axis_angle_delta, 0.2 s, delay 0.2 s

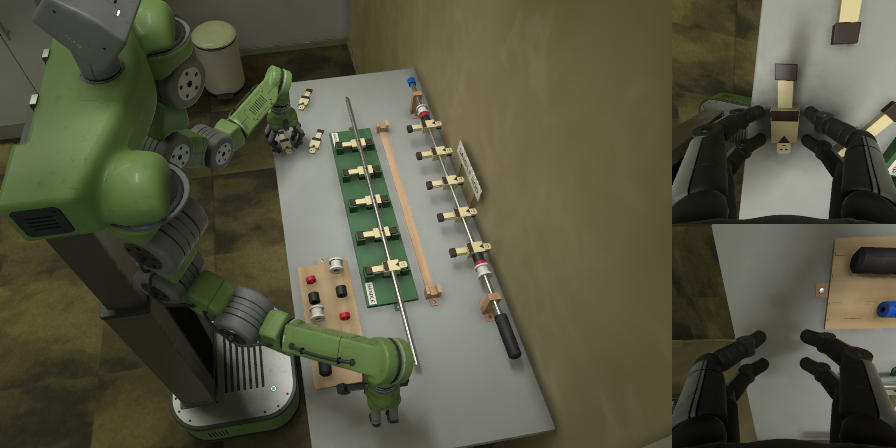R 425 -413 102, -1 -1 -100, 0 100 -1, 37, tips 19 -27 146, 18 26 146, -18 27 146, -18 -27 146. L 306 468 15, 0 0 -100, 98 19 0, 43, tips 19 29 147, 18 -29 146, -18 -29 146, -18 30 146. Base. Camera 297 -705 1231, 8 56 -82, 99 -16 -1

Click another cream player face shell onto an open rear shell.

right position: 0.0 0.0 0.0; gripper: 3.8; thumb: 0.0 0.0 0.0; index: 0.0 0.0 0.0; middle: 0.0 0.0 -0.1; ring: 0.0 0.1 0.0
left position: 0.0 0.0 0.0; rotation: 0.73 -0.67 -0.15 0.1; gripper: 3.0; thumb: 0.0 -0.5 0.0; index: 0.0 0.5 0.0; middle: 0.0 0.5 0.0; ring: 0.0 -0.5 0.0
base: 0.0 0.0 0.0
